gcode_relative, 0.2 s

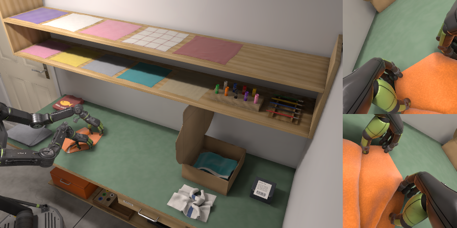R 527 116 16, 2 -1 -100, 100 3 2, 51, tips 15 13 124, 21 79 125, 4 80 125, -12 77 122, -28 79 109. L 623 237 17, 2 -3 -100, -88 48 -3, 50, tips 15 -14 124, 21 -78 125, 4 -81 125, -13 -77 122, -28 -79 109. Base. Camera 585 -1526 1384, 27 77 -58, 94 -33 0

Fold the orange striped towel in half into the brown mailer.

T1 G91 G1 X-0.2 Y-0.3 Z-0.1 A0.0 B0.0 C0.0 S23.1
T1 M100 (thumb) -0.1 6.1 -1.1
T1 M100 (index) -0.1 -4.5 -0.7
T1 M100 (middle) 0.0 -2.5 -0.7
T1 M100 (ring) 0.0 -1.0 0.0
T1 M100 (little) 0.0 -1.4 0.0
T2 G91 G1 X0.0 Y-0.5 Z-0.2 A0.2 B-0.4 C0.0 S22.4
T2 M100 (thumb) 1.3 -7.2 -1.9
T2 M100 (index) 0.0 5.4 -0.1
T2 M100 (middle) 0.0 4.1 -0.1
T2 M100 (ring) 0.0 2.0 0.0
T2 M100 (little) 0.0 2.3 0.0
